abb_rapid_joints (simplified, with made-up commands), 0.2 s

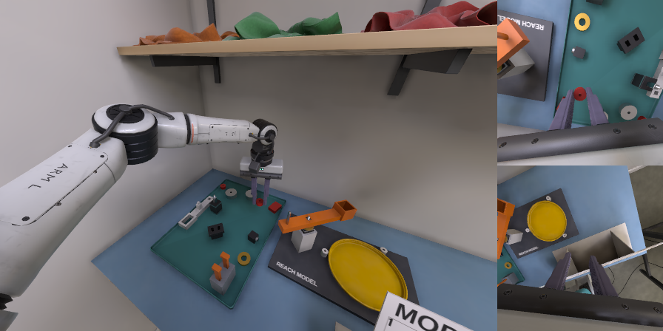R joints 142 64 -108 115 -57 108 -87, 334 -298 323, 0 0 -100, -65 -76 1, 40. L joints 102 17 -114 63 -70 78 52, 580 130 105, 0 0 -100, -17 99 0, 26. Torso joints 339. Base. Camera 155 29 530, 80 27 -54, 32 -95 0
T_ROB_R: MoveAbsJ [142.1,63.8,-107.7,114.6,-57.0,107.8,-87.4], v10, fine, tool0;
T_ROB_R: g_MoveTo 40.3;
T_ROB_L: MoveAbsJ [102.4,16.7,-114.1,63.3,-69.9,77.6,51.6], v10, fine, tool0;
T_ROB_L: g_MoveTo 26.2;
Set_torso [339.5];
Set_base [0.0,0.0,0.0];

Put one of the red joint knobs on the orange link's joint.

T_ROB_R: MoveAbsJ [142.2,63.8,-107.7,114.5,-56.9,107.8,-87.4], v10, fine, tool0;
T_ROB_L: MoveAbsJ [106.0,13.2,-114.7,64.8,-66.7,78.6,74.1], v300, fine, tool0;
T_ROB_L: g_MoveTo 0.0;
Set_base [-0.1,0.0,0.0];
